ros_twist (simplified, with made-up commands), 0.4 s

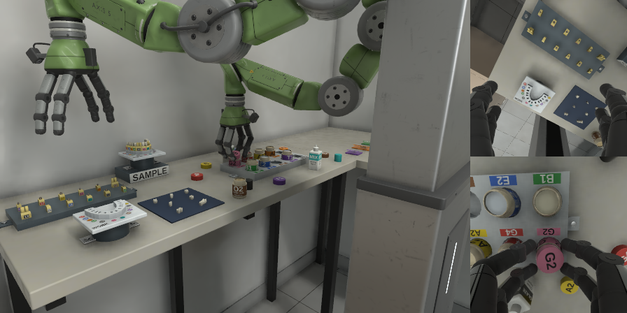R 430 -106 57, 2 -4 -100, 0 100 -4, 30, tips 18 -23 146, 18 23 146, -18 23 146, -18 -23 147. L 402 352 207, 0 0 -100, 52 -85 0, 126, tips 18 74 147, 18 -74 147, -18 -74 147, -18 74 147. Base. Camera -251 579 304, 68 -69 -26, -71 -71 1

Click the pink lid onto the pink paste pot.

right_twist: {linear: {x: 0.000, y: 0.007, z: 0.011}, angular: {x: -0.43, y: -0.22, z: 0.00}}
right_gripper: {position: 0.034}
right_thumb: {thumb_x: 0.000, thumb_y: 0.000, thumb_z: 0.000}
right_index: {index_x: 0.000, index_y: 0.000, index_z: 0.000}
right_middle: {middle_x: 0.000, middle_y: 0.000, middle_z: 0.000}
right_ring: {ring_x: 0.000, ring_y: 0.000, ring_z: 0.000}
left_twist: {linear: {x: -0.001, y: 0.000, z: 0.000}, angular: {x: 0.00, y: 0.00, z: 0.00}}
left_gripper: {position: 0.126}
left_thumb: {thumb_x: 0.000, thumb_y: 0.000, thumb_z: 0.000}
left_index: {index_x: 0.000, index_y: 0.000, index_z: 0.000}
left_middle: {middle_x: 0.000, middle_y: 0.000, middle_z: 0.000}
left_ring: {ring_x: 0.000, ring_y: 0.000, ring_z: 0.000}
cmd_vel: {linear: {x: 0.000, y: 0.000}, angular: {z: 0.000}}
